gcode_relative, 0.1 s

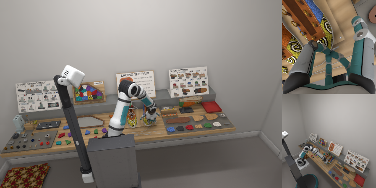R 491 -302 82, 40 0 -92, -91 -9 -39, 1, tips 0 -8 133, 89 -29 145, 6 9 134, -5 5 131, -89 -29 145. Base. Camera -838 -131 1203, 85 -6 -53, -10 -99 -5

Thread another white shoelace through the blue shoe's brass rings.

G91 G1 X9.5 Y13.4 Z6.1 A0.8 B-2.1 C-1.3 S0.0
